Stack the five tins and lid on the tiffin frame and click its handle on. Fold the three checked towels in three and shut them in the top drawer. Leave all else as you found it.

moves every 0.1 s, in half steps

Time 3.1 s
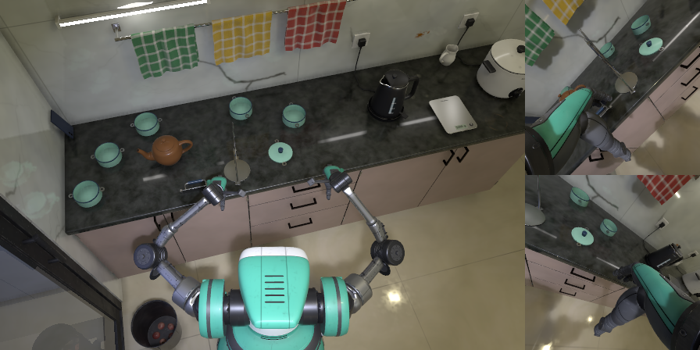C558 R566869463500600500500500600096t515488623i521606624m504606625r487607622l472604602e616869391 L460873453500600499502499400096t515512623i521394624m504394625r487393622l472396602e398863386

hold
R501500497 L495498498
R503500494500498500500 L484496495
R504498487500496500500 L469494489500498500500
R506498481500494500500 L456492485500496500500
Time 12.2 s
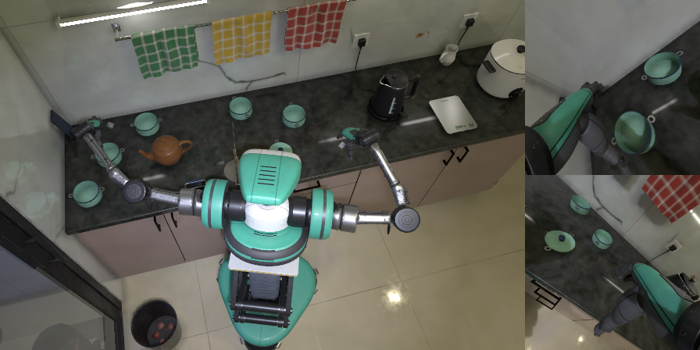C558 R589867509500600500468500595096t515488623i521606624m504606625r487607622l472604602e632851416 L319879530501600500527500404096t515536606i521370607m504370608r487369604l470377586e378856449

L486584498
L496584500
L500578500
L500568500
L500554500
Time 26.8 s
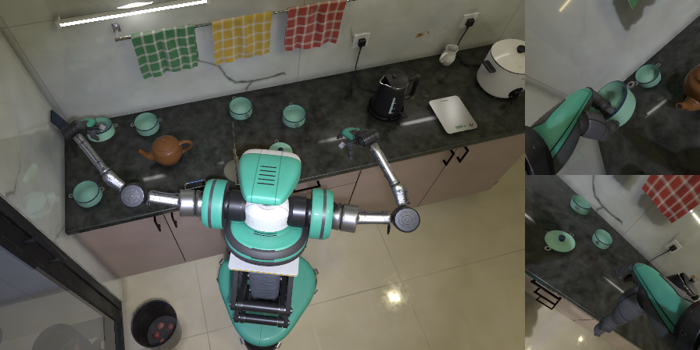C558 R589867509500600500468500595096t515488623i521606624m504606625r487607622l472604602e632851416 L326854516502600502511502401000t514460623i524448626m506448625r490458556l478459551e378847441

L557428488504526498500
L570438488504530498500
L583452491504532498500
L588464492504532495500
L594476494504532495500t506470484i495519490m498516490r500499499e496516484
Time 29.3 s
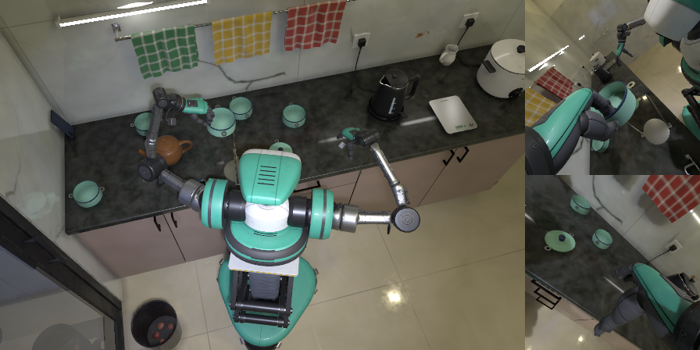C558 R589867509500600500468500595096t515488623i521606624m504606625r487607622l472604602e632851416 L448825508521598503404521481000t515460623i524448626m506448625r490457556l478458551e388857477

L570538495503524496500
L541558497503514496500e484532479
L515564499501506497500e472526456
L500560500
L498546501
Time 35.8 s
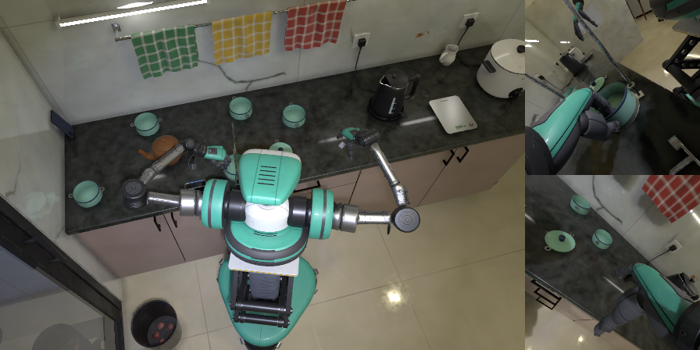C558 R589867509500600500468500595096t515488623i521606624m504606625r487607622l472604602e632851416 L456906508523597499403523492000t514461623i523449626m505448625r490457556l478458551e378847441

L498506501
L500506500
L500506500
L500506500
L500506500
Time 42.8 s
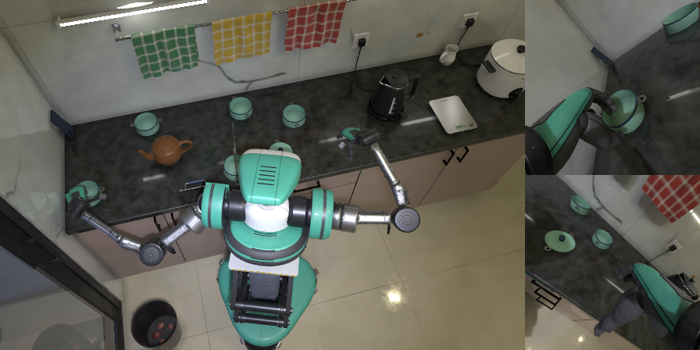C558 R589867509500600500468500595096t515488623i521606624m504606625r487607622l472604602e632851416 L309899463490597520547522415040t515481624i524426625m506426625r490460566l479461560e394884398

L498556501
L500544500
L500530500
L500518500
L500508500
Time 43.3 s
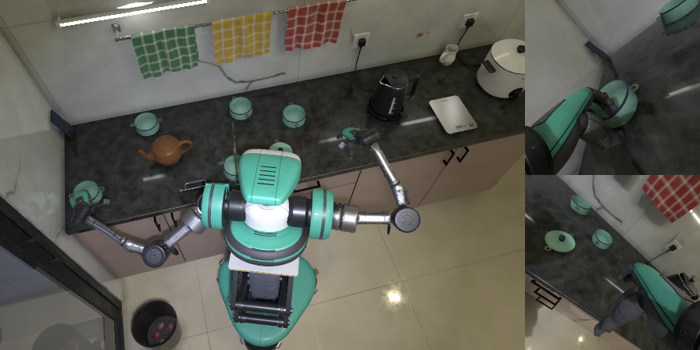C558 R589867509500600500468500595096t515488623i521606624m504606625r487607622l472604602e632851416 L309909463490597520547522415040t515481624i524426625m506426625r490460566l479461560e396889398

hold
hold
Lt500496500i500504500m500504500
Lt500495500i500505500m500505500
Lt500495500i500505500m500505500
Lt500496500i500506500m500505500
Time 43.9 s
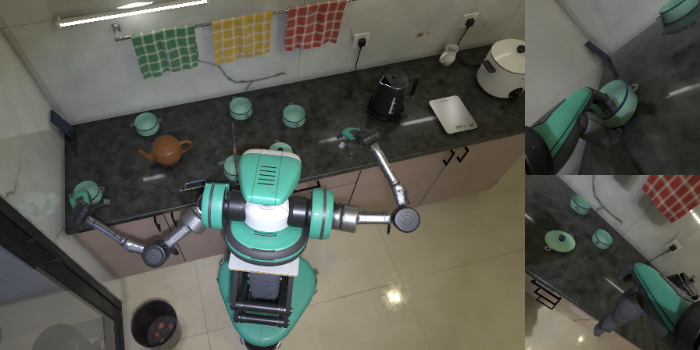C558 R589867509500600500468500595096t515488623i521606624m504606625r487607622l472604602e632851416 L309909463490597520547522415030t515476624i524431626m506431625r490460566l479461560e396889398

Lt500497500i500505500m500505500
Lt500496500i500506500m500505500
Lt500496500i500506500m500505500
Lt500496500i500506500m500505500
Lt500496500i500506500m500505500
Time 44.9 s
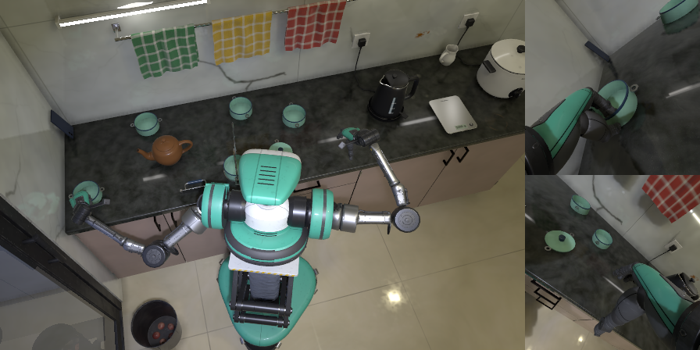C558 R589867509500600500468500595096t515488623i521606624m504606625r487607622l472604602e632851416 L309909463490597520547522415001t515464624i524448626m507447625r490460566l479461560e396889398

Lt500495500
Lt500499500i499503499m500501500
Lt501487495i497509496m499508497r500500499l500500498
Lt503475488i495515493m498514493r500500497
Lt504467483i495518492m498516491l501500497
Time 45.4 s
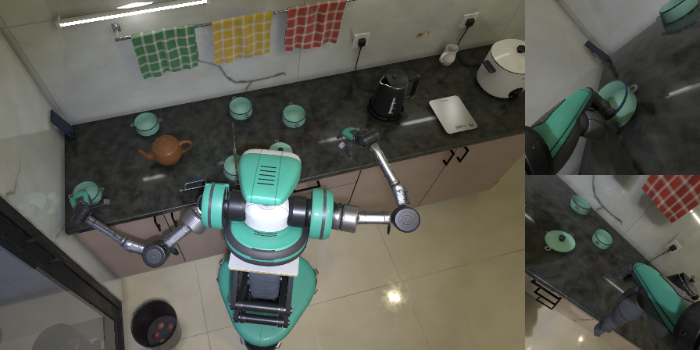C558 R589867509500600500468500595096t515488623i521606624m504606625r487607622l472604602e632851416 L309909463490598520547522415000t513461624i519450625m503449625r490460564l479461558e396889398

Li498517492r500500497
L502490499t506470484i499521490m502513492r500500497l501500498
L503480501t504469484i496519490r500500497l500500498
L505466502i496517492r500500497l500500498
L507456501
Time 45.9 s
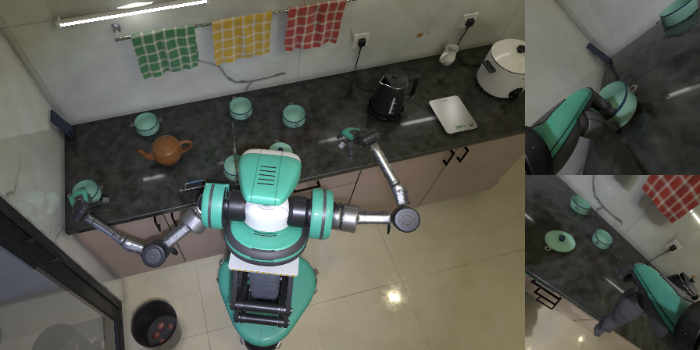C558 R589867509500600500468500595096t515488623i521606624m504606625r487607622l472604602e632851416 L310904463490598520547522415000t515461624i523451625m505450625r490460560l479461554e395888398

L507450501501500502500i495516492r500499497l500499498
L507450501
L505454502
L505462502r500499499l500499498
L504474500
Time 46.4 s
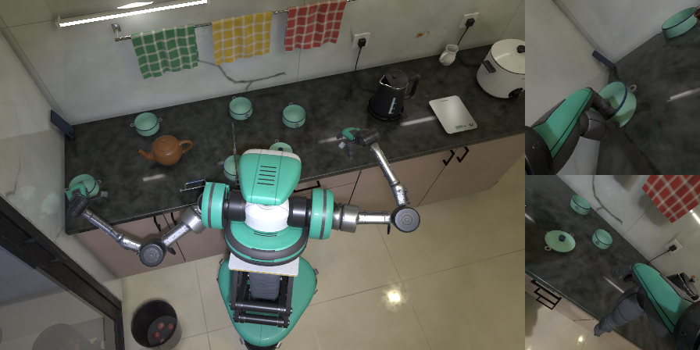C558 R589867509500600500468500595096t515488623i521606624m504606625r487607622l472604602e632851416 L311893464489597520547523415000t515461624i523451625m505450625r490459557l478459552e394883397

L503484501
L500492500r499499499
hold
hold
L503498501
L508492503
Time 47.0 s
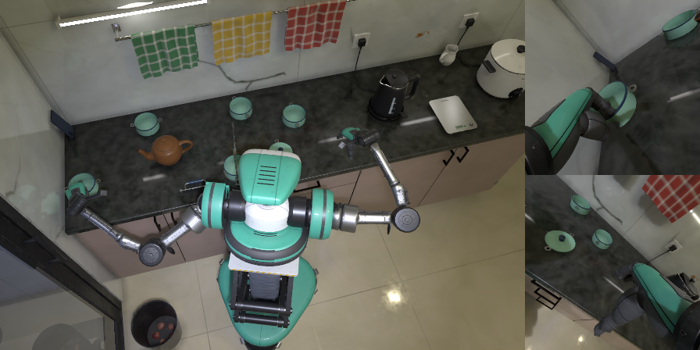C558 R589867509500600500468500595096t515488623i521606624m504606625r487607622l472604602e632851416 L311891464489597520547523415000t515461624i523451625m505450625r490458556l478459551e394882397

L516484505500502500500
L525472509500506500500
L535462516500508500500
L547452521502510499500
L557444522502512499500
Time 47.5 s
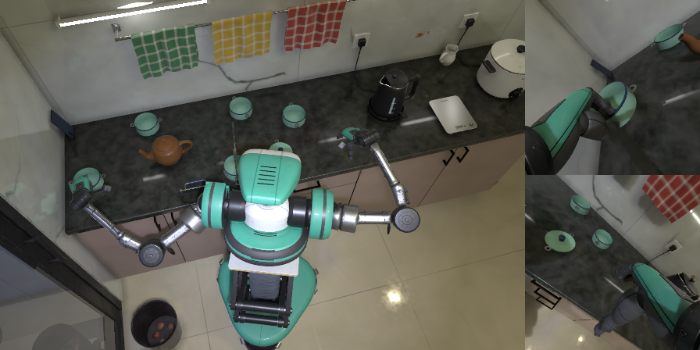C558 R589867509500600500468500595096t515488623i521606624m504606625r487607622l472604602e632851416 L319883467490597520542522412000t515461624i523451625m505450625r490458556l478459551e394881396

L563438526500514500500e496494502
L564436528500514500500e492490506
L564436528502514499500
L564434528502514499500
L564436528500514500500
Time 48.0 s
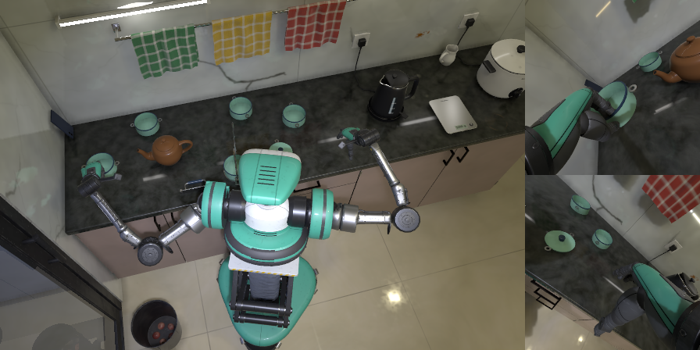C558 R589867509500600500468500595096t515488623i521606624m504606625r487607622l472604602e632851416 L336867475493597522531523408000t515461624i523451625m505450625r490458556l478459551e392877396

L564436528500516500500
L566438527502516499500
L568440528502518499500
L572444526500520500500
L574448525499524498500t503469484r500499500
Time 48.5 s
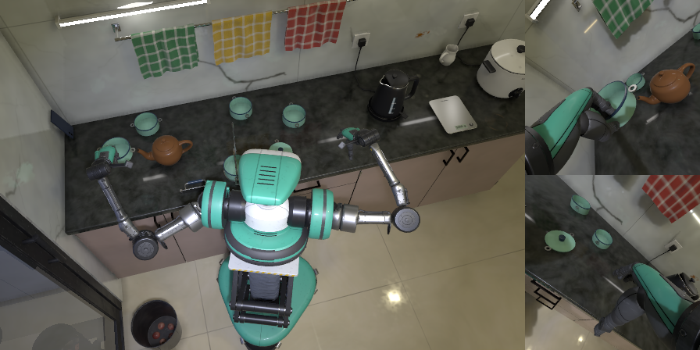C558 R589867509500600500468500595096t515488623i521606624m504606625r487607622l472604602e632851416 L354851482496597522516523404000t515461624i523451625m505450625r490458556l478459551e388871401

L578454525501526497500e482488530
L580460524502528499500e483492532
L583468520502532499500e484492531
L584472519500534500500e484492531
L583478517499534498500e485492532
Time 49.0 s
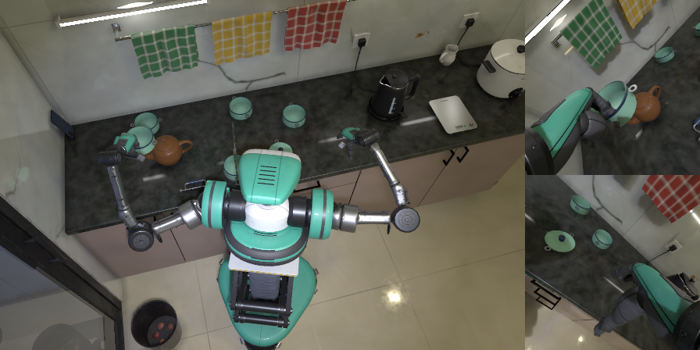C558 R589867509500600500468500595096t515488623i521606624m504606625r487607622l472604602e632851416 L376841489502597522490523403000t514461623i523451625m505450625r490457556l478459551e383868409

L581480517501534497500e486490534
L581482517501536497500
L582478518502536499500
L582482518502534499500
L581482517502534499500
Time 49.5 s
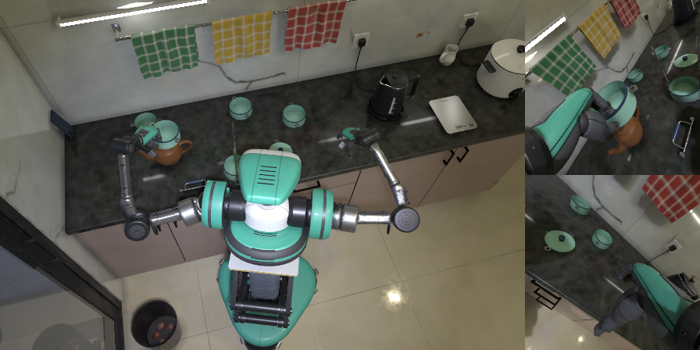C558 R589867509500600500468500595096t515488623i521606624m504606625r487607622l472604602e632852416 L399836493510597521460523411000t514461623i523451625m505450625r490457556l478459551e380865418

L583480516499534498500
L583480517499534498500
L582482518501534497500
L582482518502536499500
L581480517502536499500
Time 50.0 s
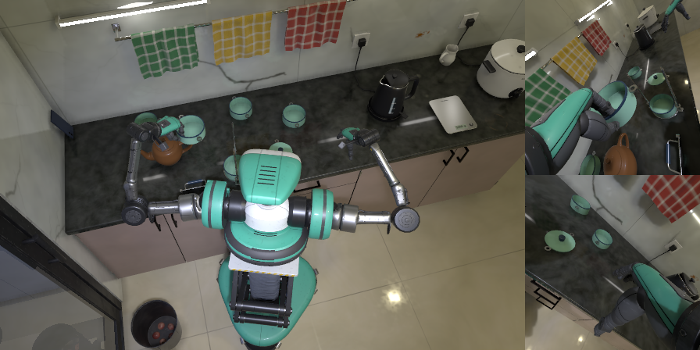C558 R589867509500600500468500595096t515488623i521606624m504606625r487607622l472604602e632852416 L421831498516597516434523428000t514461623i523451625m505450625r490457556l478459551e377860433

L582480518501534497500
L582480518501534497500
L582480518499534498500e509474574
L582482518500534500500e515474576
L583488516502534499500e520476569
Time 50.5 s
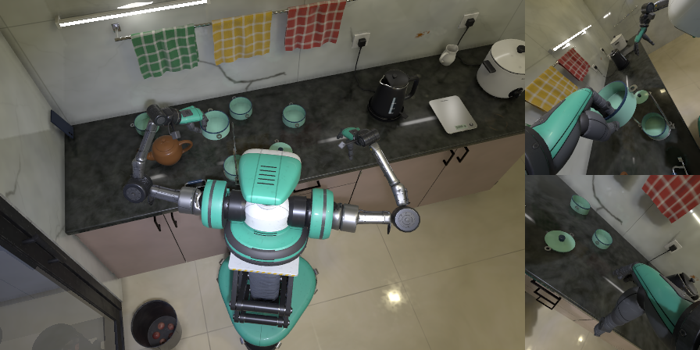C558 R589867509500600500468500595096t515488623i521606624m504606625r487607622l472604602e632850416 L443826503521597510415523453000t514461623i523451625m505450625r490457556l478459551e379853454

L575512515501530497500
L562536515501526497500
L536556508499516498500
L513564502
L499558498502500499500t503470485m500515491
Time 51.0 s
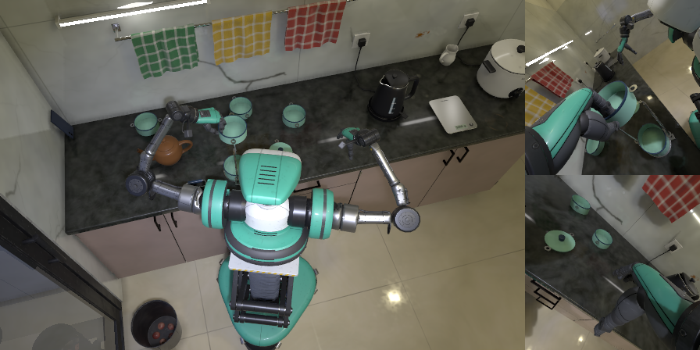C558 R589867509500600500468500595096t515488623i521606624m504606625r487607622l472604602e632851416 L457837506523597505408523470000t514461623i523451625m505450625r490457556l478459551e380854457

L497546499
L500532500
L500520500
hold
hold
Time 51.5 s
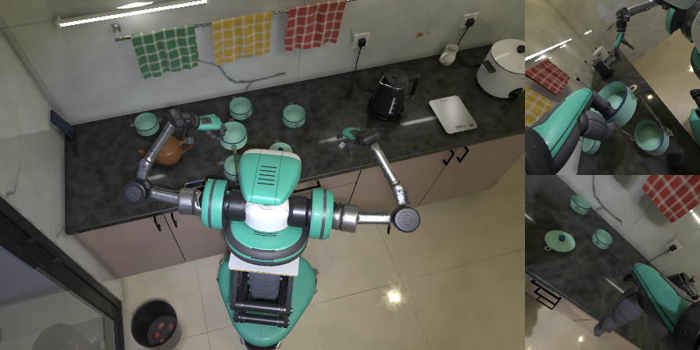C558 R589867509500600500468500595096t515488623i521606624m504606625r487607622l472604602e632851416 L457845505523597506408524470000t514461623i523451625m505450625r490457556l478459551e378855450

hold
L500500500
hold
L500502500
L500506500499502498500
L501508502
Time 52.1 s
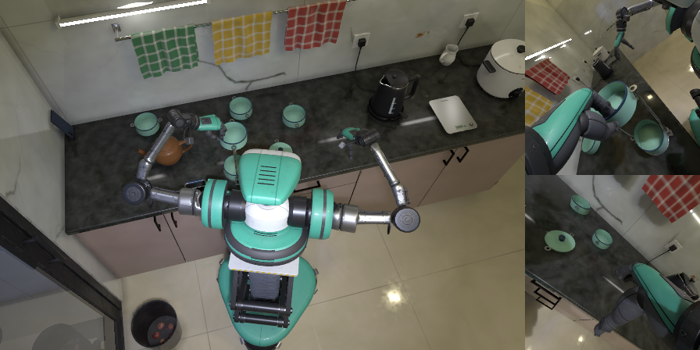C558 R589867509500600500468500595096t515488623i521606624m504606625r487607622l472604602e632851416 L457846506523597506408524470000t514461623i523451625m505450625r490457556l478459551e378855450

L501508502
L500508500
L499508498
L499508498
L500508500
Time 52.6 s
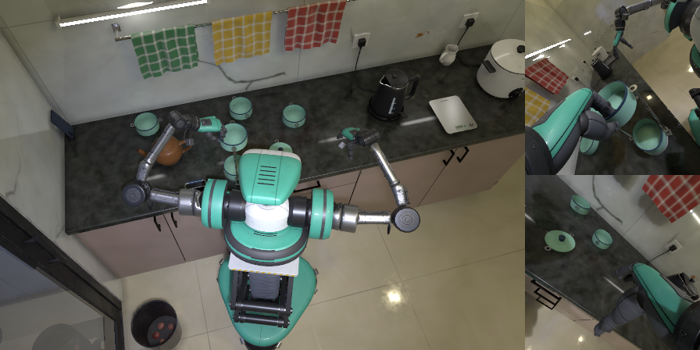C558 R589867509500600500468500595096t515488623i521606624m504606625r487607622l472604602e632851416 L457848506523597506407524471000t514461623i523451625m505450625r490457556l478459551e378856448

L500510500
L500510500
L500508500
L499506498
L499508498
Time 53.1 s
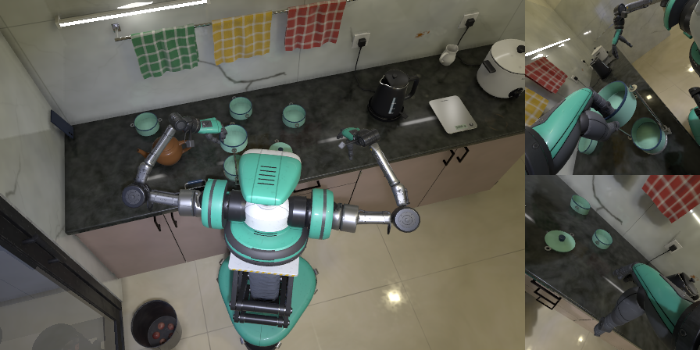C558 R589867509500600500468500595096t515488623i521606624m504606625r487607622l472604602e632851416 L457851506523597506407524471000t514461623i523451625m505450625r490457556l478459551e377856446

L500508500
hold
hold
hold
L501504497
L499512498
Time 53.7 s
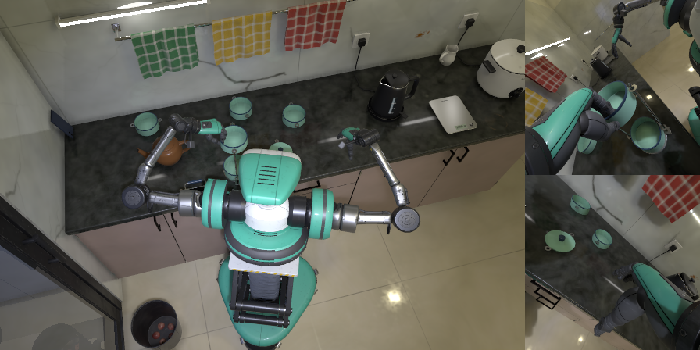C558 R589867509500600500468500595096t515488623i521606624m504606625r487607622l472604602e632851416 L457852506523597506407524471000t514461623i523451625m505450625r490457556l478459551e377856445

L500522500
L500530500
L500538500
L500544500t502470485i495517491m500515490e499508476
L500548500
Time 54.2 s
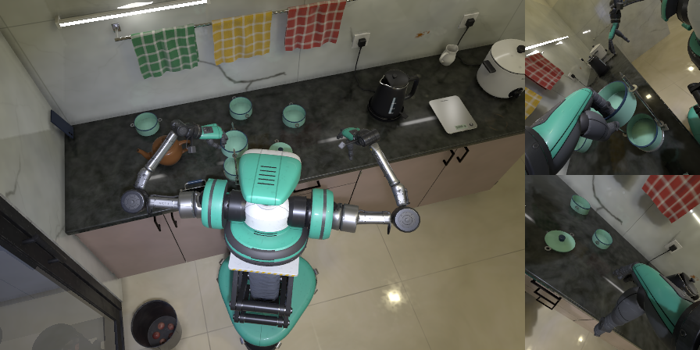C558 R589867509500600500468500595096t515488623i521606624m504606625r487607622l472604602e632851416 L457862506524597505407524471000t514461623i523451625m505450625r490457556l478459551e377857439

L500552500
L500552500501500502500
L499552498
L499552498
L500552500
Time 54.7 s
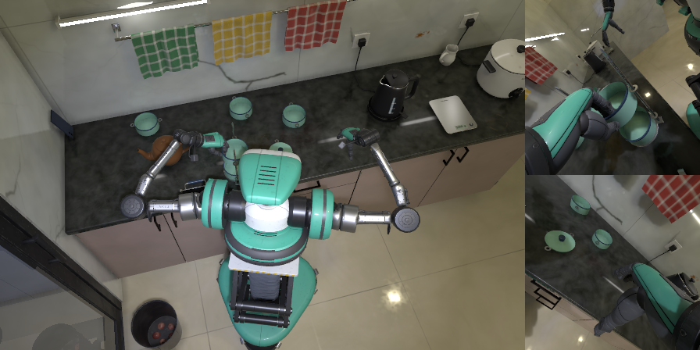C558 R589867509500600500468500595096t515488623i521606624m504606625r487607622l472604602e632851416 L457876506523597506407523471000t514461624i524451625m505450625r490457556l478459551e377857432

L500552500
L500550500
L500546500
L500540500
L500532500
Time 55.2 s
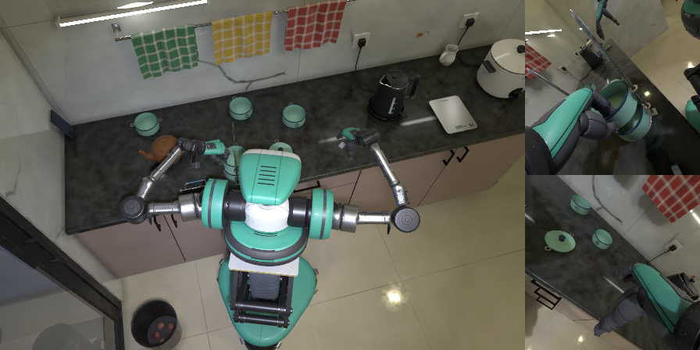C558 R589867509500600500468500595096t515488623i521606624m504606625r487607622l472604602e632851416 L457889506523597506407523471000t514461624i524451625m505450625r490457556l478459551e377857429

L499526498
L499518498
L500510500
hold
hold
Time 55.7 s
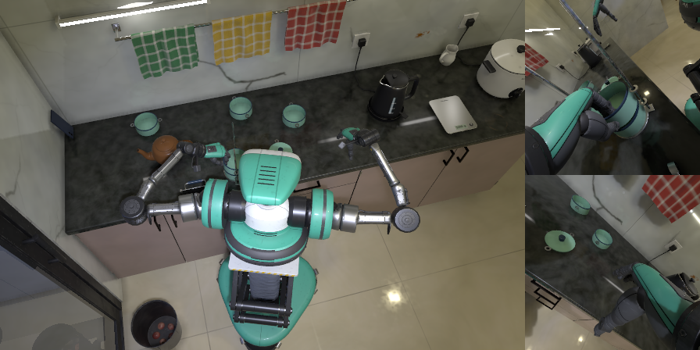C558 R589867509500600500468500595096t515488623i521606624m504606625r487607622l472604602e632851416 L457894506523597506407523471000t514461624i524451625m505450625r490457556l478459551e378856428

hold
L500500500
L500502500
L500506500
L500506500502500499500
L500506500
L500504500
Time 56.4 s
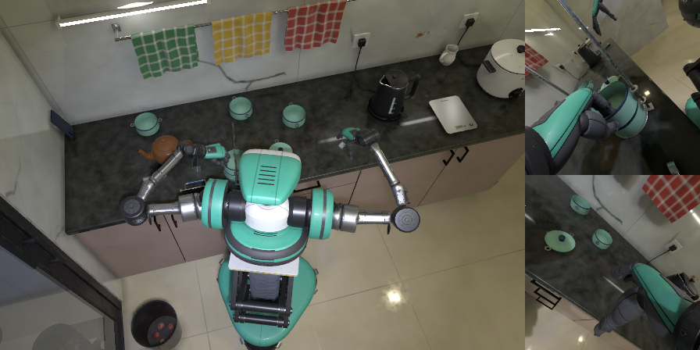C558 R589867509500600500468500595096t515488623i521606624m504606625r487607622l472604602e632851416 L457895506523597506407524471000t514461624i524451625m505450625r490457556l478459551e378856428

L500506500
L500506500
L500506500
L500498500
hold
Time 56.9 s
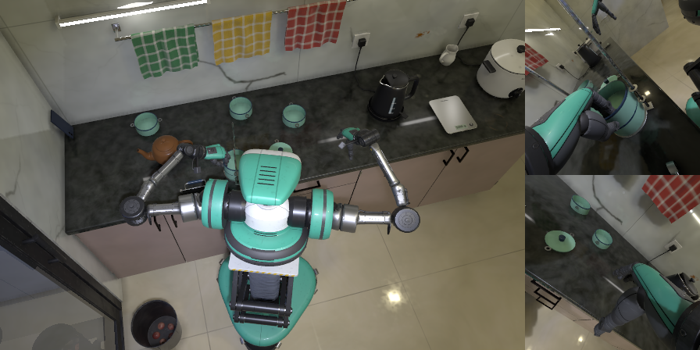C558 R589867509500600500468500595096t515488623i521606624m504606625r487607622l472604602e632851416 L457896506523597507407524471000t514461623i524451625m505450625r490457556l478459551e378856428

hold
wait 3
Lt502472487
L501500497t501486495i497508497m500508496
Lt500501500i500499500m500500501
Lm500499500
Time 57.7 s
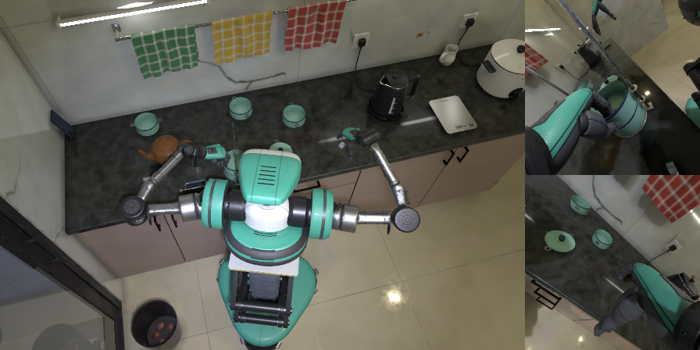C558 R589867509500600500468500595096t515488623i521606624m504606625r487607622l472604602e632851416 L457896506523597507407524471000t514463624i524450625m505449625r490457556l478459551e378856428

L500500500t500501500i500499500m500498500
Lt500501500i500498500m500498499
Lt500503500i500497500m500497500
Lt501509500i500487500m500490500r500501504l501502502
Lt501510500i500485500m500488500l501502505
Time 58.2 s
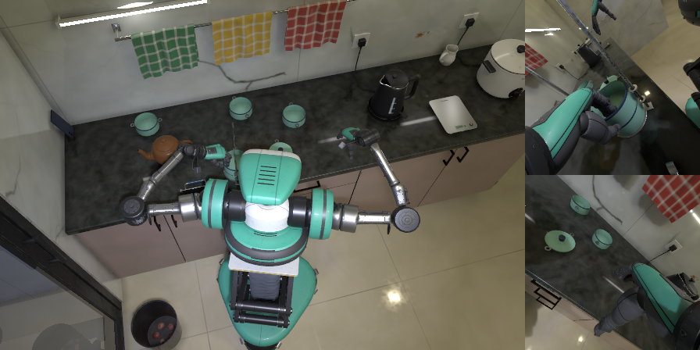C558 R589867509500600500468500595096t515488623i521606624m504606625r487607622l472604602e632851416 L457896506523597507407524471013t514470624i524441625m505441625r490458558l479460552e378856428

Lt501506500i500489500m501490500r500503504l501502505
Lt500501500r500501505
Lr500501505l500500502
Lr500499503l500500502
Lr500500502
Ll500500502
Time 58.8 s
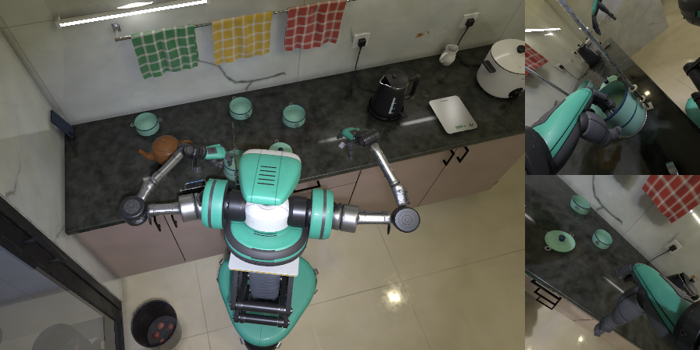C558 R589867509500600500468500595096t515488623i521606624m504606625r487607622l472604602e632851416 L457896506523597507407524471024t515473624i524434625m506434625r490460566l479461558e378856428

hold
hold
L500490500t500504500i500496500m500496500
L500476500t500508500i500492500m500492500
L500460500
L497446499
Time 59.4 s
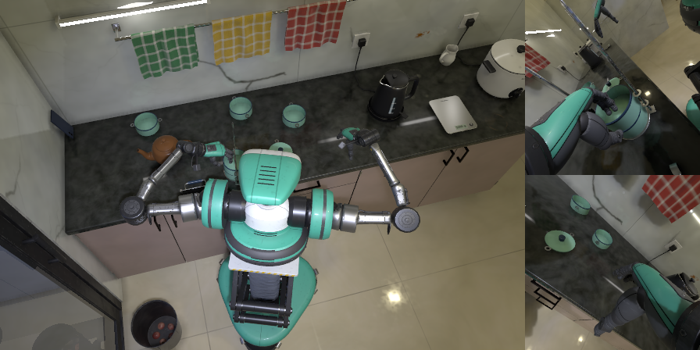C558 R589867509500600500468500595096t515488623i521606624m504606625r487607622l472604602e632851416 L457890506523597507407524471038t515480624i524426625m506426625r490460566l478461559e378856428

L491432500498498501500
L479422504498492501500
L455430508498484501500
L430444509496476502500
L418458511495472503500
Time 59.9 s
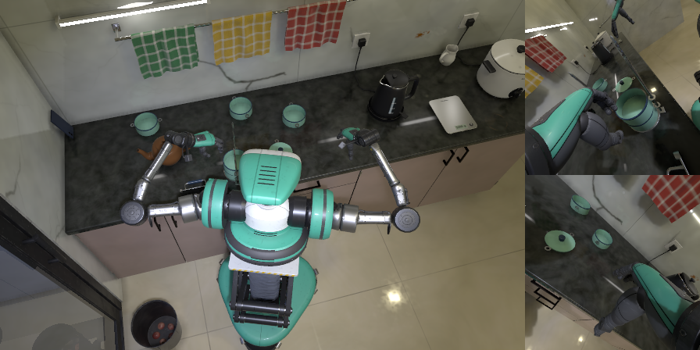C558 R589867509500600500468500595096t515488623i521606624m504606625r487607622l472604602e632851416 L445873508521598508412522458040t515480624i524426625m506426625r490460566l478461559e378856426

L414462513495470503500
L413464514495468503500
L413466514495468503500e504500482
L413466516496468505500
L413468518496468505500
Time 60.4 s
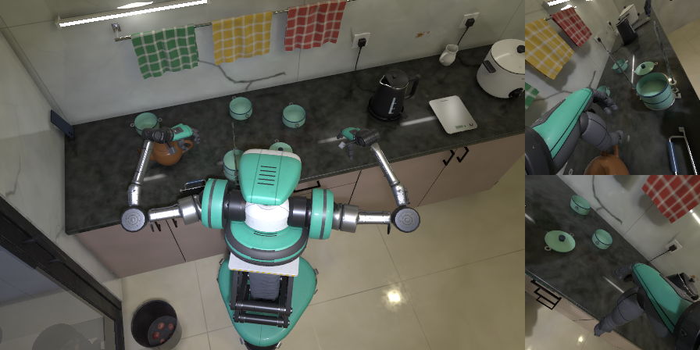C558 R589867509500600500468500595096t515488623i521606624m504606625r487607622l472604602e632851416 L421864512516598509428518433040t515480624i524426625m506426625r490460566l478461559e379856419

L414474525493468504500
L416476530493466504500
L420482537496466505500
L421488543496466505500
L425496550496466505500
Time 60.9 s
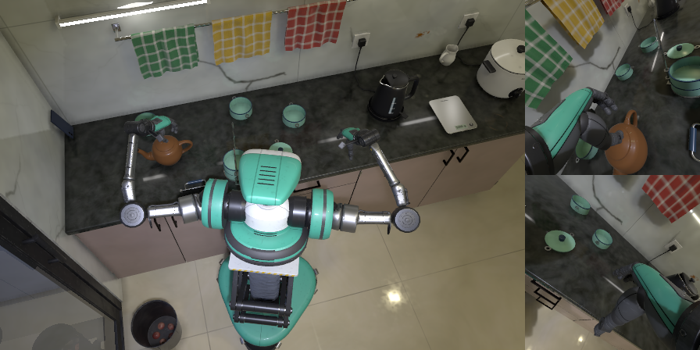C558 R589867509500600500468500595096t515488623i521606624m504606625r487607622l472604602e632851416 L399859521511599507452512413040t515480624i524426625m506426625r490460566l478461559e379852423

L429500555496466505500
L435506561496466505500
L438512566496464505500
L438516571496464505500
L438516571496466505500
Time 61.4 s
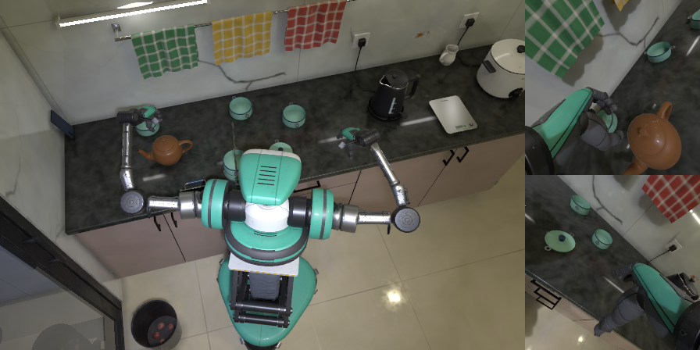C558 R589867509500600500468500595096t515488623i521606624m504606625r487607622l472604602e632851416 L381861537506600505481506402040t515480624i524426625m506426625r490460566l478461559e377852435

L440516572496466505500
L440518572497466506500
L440520572497466506500
L442526571496466505500
L447542563496470505500
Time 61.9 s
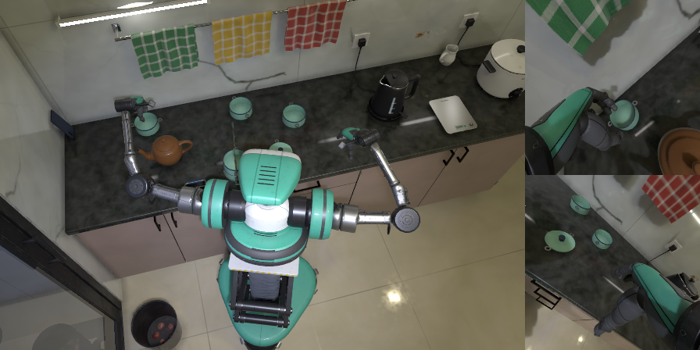C558 R589867509500600500468500595096t515488623i521606624m504606625r487607622l472604602e632851416 L364867555502600501512501401040t515480624i524426625m506426625r490460566l478461559e379858456

L458560553497476506500
L471578535498484505500
L485590519500492504500
L495594507501496502500
L500594504
